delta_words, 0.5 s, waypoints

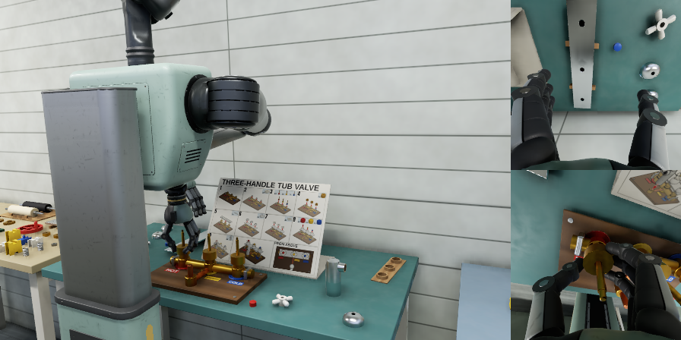R -255 465 1298, 4 100 -2, 99 -4 -12, 38, tips 0 -25 144, 23 23 146, 0 30 147, -23 17 144. L -286 410 1569, 0 100 1, -85 0 53, 126, tips 0 76 145, 23 -73 146, 0 -74 147, -23 -75 147. Base. Camera 545, -1 17 99, 100 4 0

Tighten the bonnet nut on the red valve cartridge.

R right 4 away 6 cw 63 tipright 1 close 15t500512496i500494499m500485497r500501500 L right 0 tipaway 0t500499501i500500500m500500501r500500500 B500500500
